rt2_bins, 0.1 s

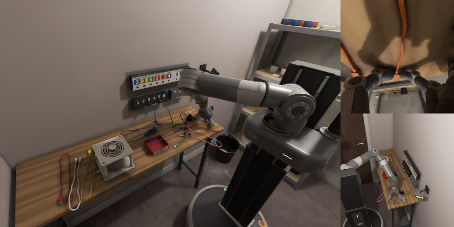R -124 -455 827, -45 5 -89, -27 -96 8, 11, tips 0 -20 157, 30 124 157, 0 15 160, -30 125 157. Base. Camera 772 140 1562, -54 -64 -55, -79 61 7

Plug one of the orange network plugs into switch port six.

0 128 128 128 128 128 128 255 128 134 125 128 125 130 128 118 122 128 126 130 128 128 128
